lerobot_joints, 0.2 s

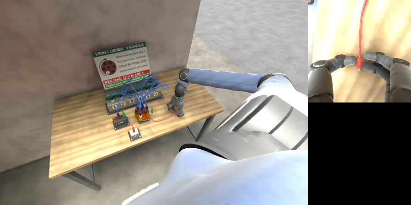R joints 8 69 -30 101 -73 -22 106, 517 -585 2, 0 5 -100, 100 -1 -1, 20, tips 0 -22 158, 15 21 160, -15 20 159. Torso joints 939. Base. Head -38 50. Camera 115 -58 900, 50 -40 -77, -62 -78 0
{"j1.pos": 8.3, "j2.pos": 68.5, "j3.pos": -29.6, "j4.pos": 101.3, "j5.pos": -73.4, "j6.pos": -22.4, "j7.pos": 105.6, "grip.pos": 13, "thumb_x.pos": 0.0, "thumb_y.pos": -21.8, "thumb_z.pos": 158.1, "index_x.pos": 15.2, "index_y.pos": 20.7, "index_z.pos": 159.9, "middle_x.pos": -15.2, "middle_y.pos": 20.2, "middle_z.pos": 158.7, "t1.pos": 938.7, "forward.pos": 0.0, "left.pos": 0.0, "turn_left.pos": 0.0, "pan.pos": -38.3, "tilt.pos": 49.8}

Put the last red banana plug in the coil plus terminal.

{"j1.pos": 8.1, "j2.pos": 68.4, "j3.pos": -29.6, "j4.pos": 101.1, "j5.pos": -73.0, "j6.pos": -22.4, "j7.pos": 105.3, "grip.pos": 13, "thumb_x.pos": 0.0, "thumb_y.pos": -22.5, "thumb_z.pos": 158.5, "index_x.pos": 15.2, "index_y.pos": 20.9, "index_z.pos": 159.7, "middle_x.pos": -15.2, "middle_y.pos": 21.0, "middle_z.pos": 160.1, "t1.pos": 938.3, "forward.pos": -0.1, "left.pos": 0.0, "turn_left.pos": 0.0, "pan.pos": -38.3, "tilt.pos": 49.8}
